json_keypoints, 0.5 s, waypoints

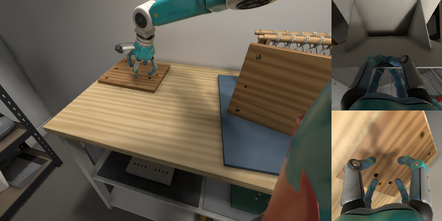R 625 -421 57, 36 -4 -93, 40 -90 19, 65, tips 0 -40 124, 39 0 123, 0 39 123, -39 0 123. L 463 265 339, -5 1 -100, 68 -74 -4, 2, tips 0 9 121, 8 0 122, 0 -7 122, -7 0 122. Base. Head -46 42. Camera 135 -60 370, 52 -53 -67, -72 -70 0
{"right": {"points": [581.8, -416.1, 168.9, 607.8, -382.7, 48.7, 641.6, -459.4, 65.1], "thumb": [0.0, -39.6, 123.6], "index": [39.2, 0.0, 123.3], "middle": [0.0, 39.2, 123.3], "ring": [-39.3, 0.0, 123.0]}, "left": {"points": [469.3, 263.8, 458.5, 470.6, 256.8, 338.2, 455.6, 273.1, 339.1], "thumb": [0.0, 8.5, 121.2], "index": [7.9, 0.0, 122.4], "middle": [0.0, -7.1, 121.7], "ring": [-6.7, 0.0, 121.6]}, "base": [0.0, 0.0, 0.000], "head": [-0.801, 0.733]}

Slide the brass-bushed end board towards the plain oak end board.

{"right": {"points": [585.4, -417.2, 156.7, 612.0, -384.2, 36.5, 645.9, -460.9, 53.4], "thumb": [0.0, -39.4, 123.6], "index": [39.6, 0.0, 123.4], "middle": [0.0, 39.5, 123.4], "ring": [-39.5, 0.0, 123.4]}, "left": {"points": [468.6, 263.8, 460.0, 469.4, 257.5, 339.8, 455.9, 272.2, 340.6], "thumb": [0.0, -5.2, 112.5], "index": [-19.1, -9.0, 100.5], "middle": [-1.0, 20.0, 98.7], "ring": [19.3, -8.0, 100.6]}, "base": [0.5, 0.0, -0.001], "head": [-0.800, 0.733]}
